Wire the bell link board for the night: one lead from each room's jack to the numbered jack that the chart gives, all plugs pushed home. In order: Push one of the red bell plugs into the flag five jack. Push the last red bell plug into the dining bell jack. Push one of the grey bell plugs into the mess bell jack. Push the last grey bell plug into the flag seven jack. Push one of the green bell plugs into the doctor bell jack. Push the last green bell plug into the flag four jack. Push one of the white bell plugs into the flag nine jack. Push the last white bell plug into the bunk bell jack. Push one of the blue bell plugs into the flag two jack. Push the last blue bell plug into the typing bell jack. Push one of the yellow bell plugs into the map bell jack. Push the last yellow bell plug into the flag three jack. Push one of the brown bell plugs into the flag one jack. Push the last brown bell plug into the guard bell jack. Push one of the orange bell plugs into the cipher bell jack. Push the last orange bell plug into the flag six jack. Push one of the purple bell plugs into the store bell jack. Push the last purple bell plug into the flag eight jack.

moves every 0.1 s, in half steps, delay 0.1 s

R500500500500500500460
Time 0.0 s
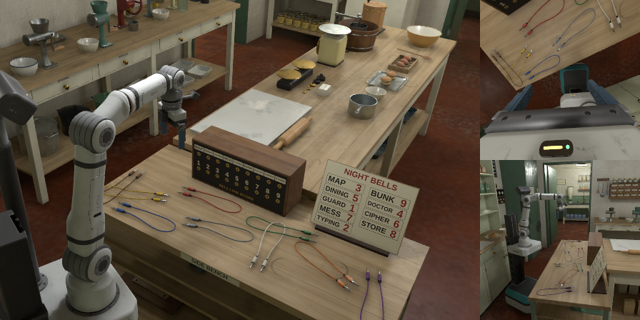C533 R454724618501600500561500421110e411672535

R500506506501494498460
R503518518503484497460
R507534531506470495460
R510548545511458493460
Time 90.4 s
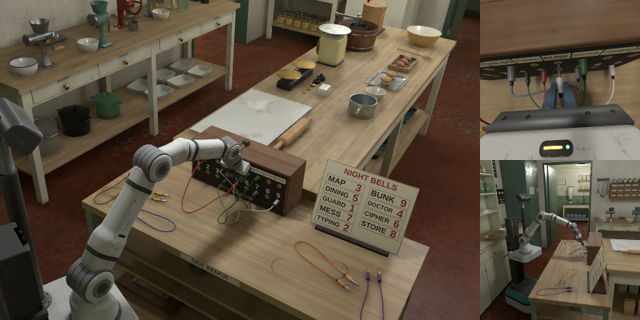C533 R518790661526587542585501447013e445716568

R514498523
R517502526
R517502526
R519502529
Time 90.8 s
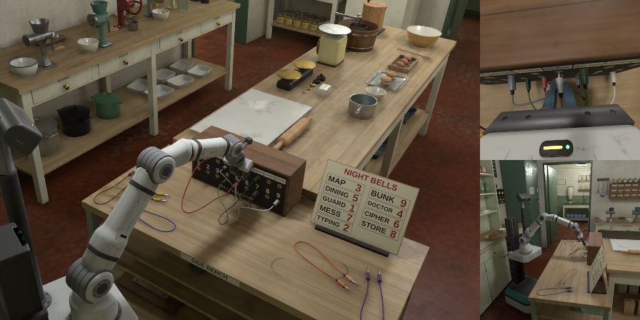C533 R521790665525588541585501447013e447720571

R520502531501500498500
R516502524
hold
hold
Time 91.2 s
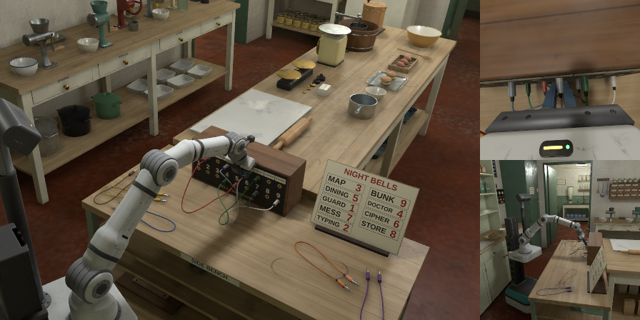C533 R522790667524588540585500447013e449723574

R505502510505500497514
R501502502
hold
R497496495
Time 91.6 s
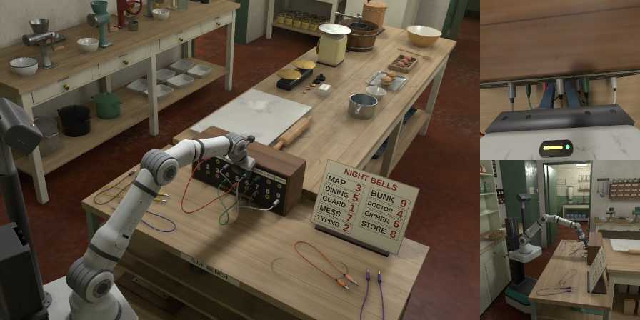C533 R522791668525588541585501448025e449723573

R496476493
R492460485
R477456464
R456464445501496498500
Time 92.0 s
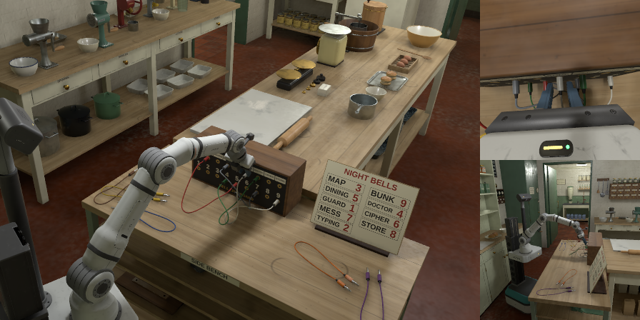C533 R520784664525587542585500447027e446718569

R425482442501482498500
R398502451502468499500
R381518464504458499500
R375524477504450499500
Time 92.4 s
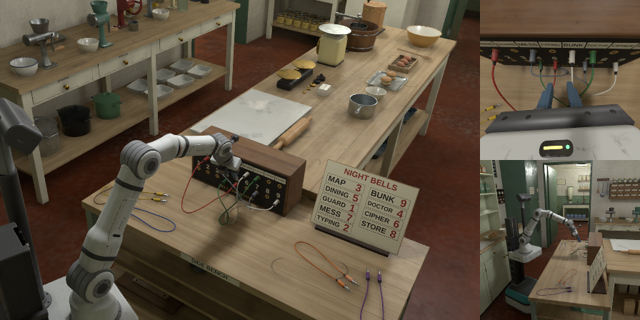C533 R501784654518586548594500465027e434705557

R375528483504446499500
R375530485506446500500
R373528485506446502500
R371528484506446502500
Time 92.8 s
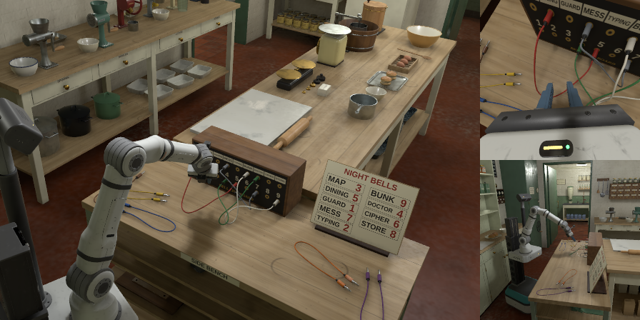C533 R474790650499584555600499503027e426700550

R371528484506444502500
R373528485505444504500
R373528485505444504500
R371530484505446504500
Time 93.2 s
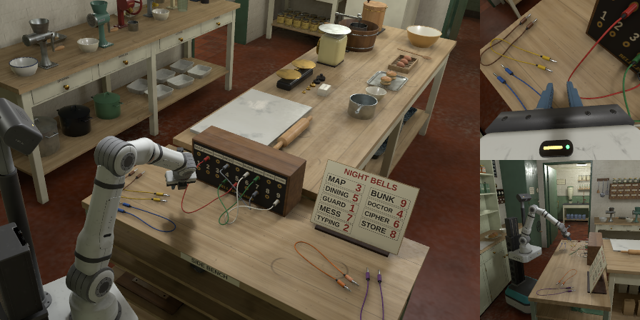C533 R448796647476581553591500542027e420698549

R372528482505446504500
R372528482505444506500
R373528485505444506500
R375530485503446505500
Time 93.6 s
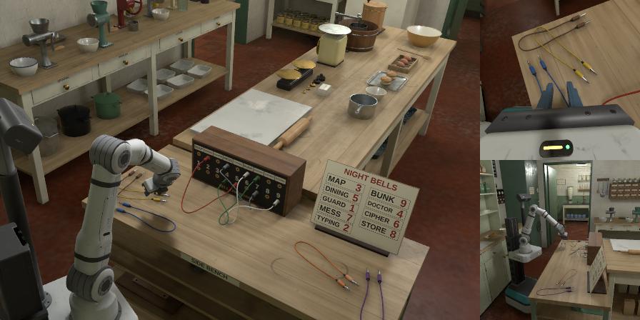C533 R421802643455579542568499573027e417698551

R384534484502450507500
R402540487502456507500
R440546492501472504500
R474546496
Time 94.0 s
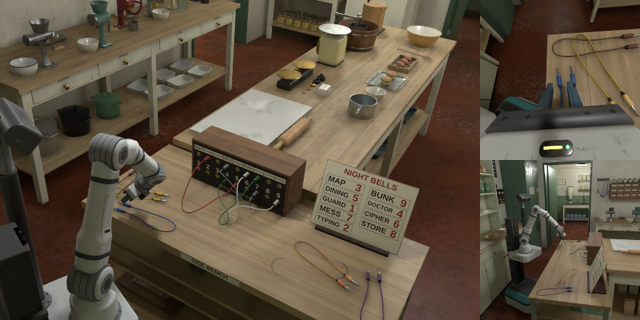C533 R401810640443577528544500590027e414701559

R494530498
hold
hold
hold
R494512507500494500500
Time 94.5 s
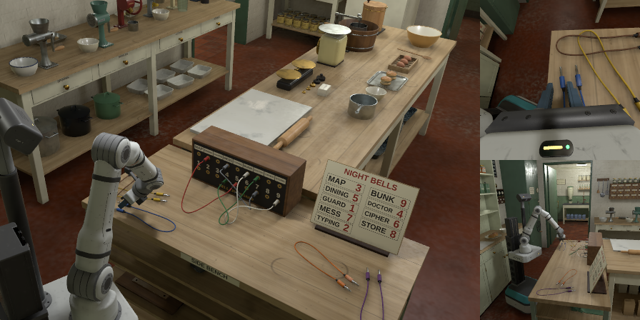C533 R400814640442577527543500590027e415702562

R488526511500490500500
R488534513500490500500
R491534510500492500500
R492530506
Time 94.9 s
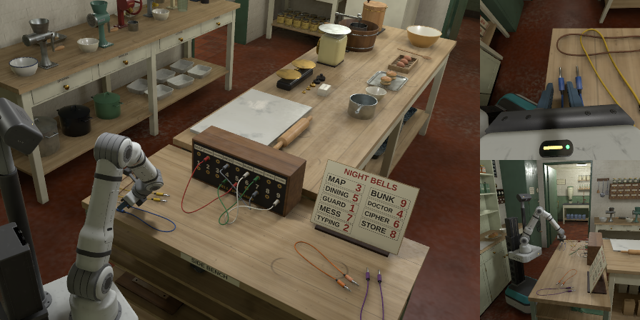C533 R398819642441577524537500593027e416706568

R495528503
R498520499
R498514499
R500506500
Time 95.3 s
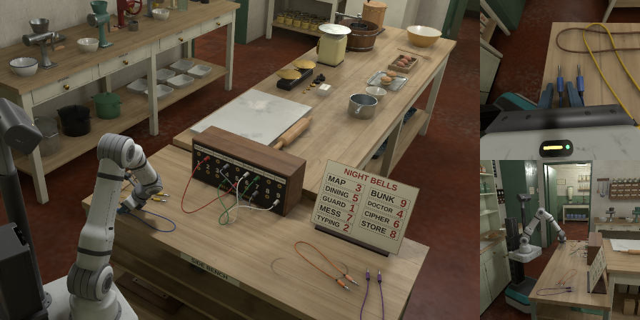C533 R397825643440577523536500593026e416708572

hold
R500504500500500500500
hold
hold
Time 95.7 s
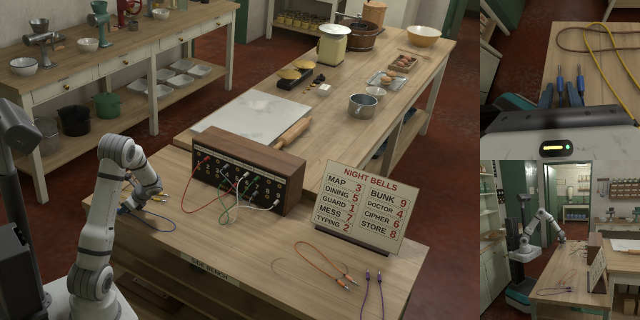C533 R397825643440576523536500593027e417708571

hold
R500502500498500499474
hold
hold
hold
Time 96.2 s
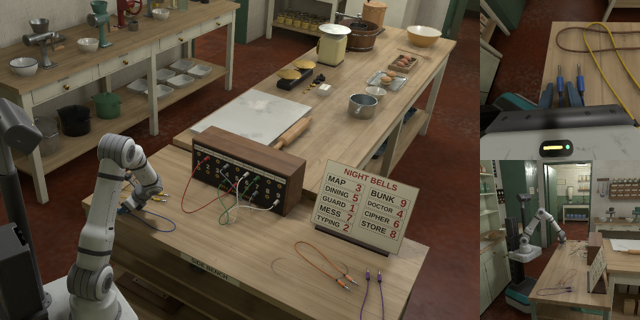C533 R397825643440577523536500593017e416708571

R499502498500500500500
hold
hold
hold
R500480500498502499500
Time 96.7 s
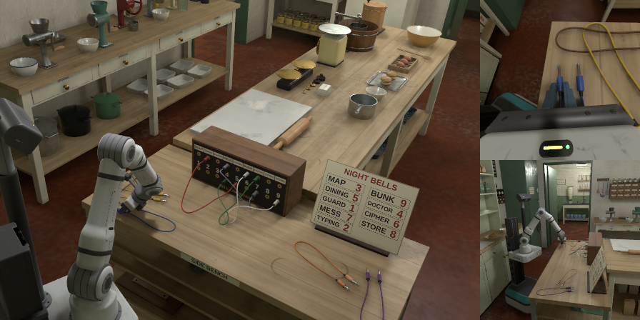C533 R397825643440577524537500593013e416708571

R506462502497504497500
R521456513497516491500
R537466522492530485500
R552472530489540480500
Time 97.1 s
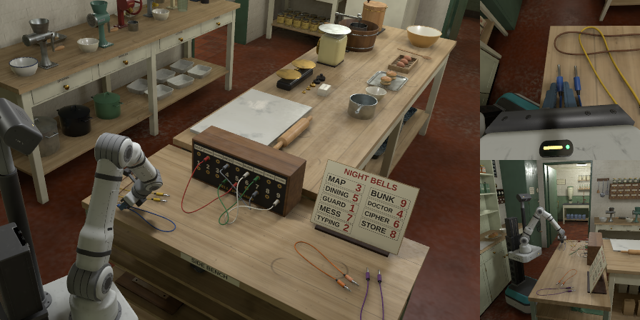C533 R400818644446580526544500590013e415704565

R559476532486546477500
R562476535484550478500
R562478535481550480500
R564476536482552484500
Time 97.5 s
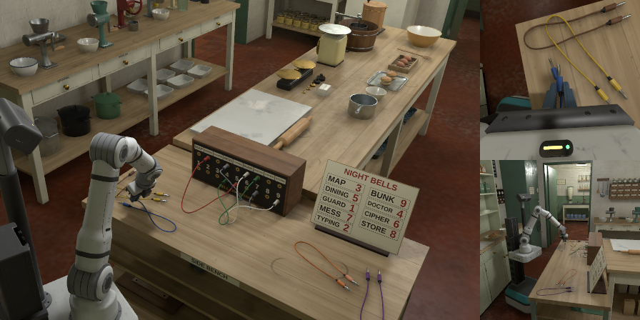C533 R413813651468589532571500570013e413702562

R569476535484554489500
R571474536488554492500
R570474538493556496500
R570472538500556500500
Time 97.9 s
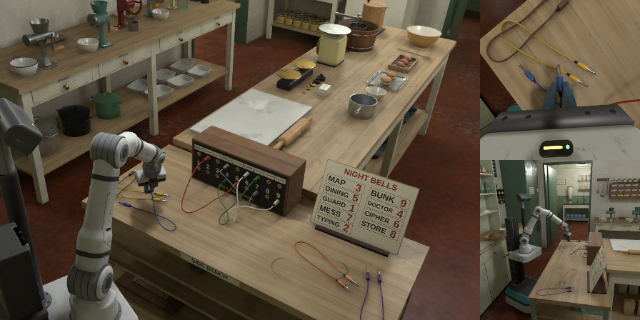C533 R427807659487594531592500538013e414704565

R571472536508556502500
R571474536515554500500
R566474537519554499500
R565474534524552497500
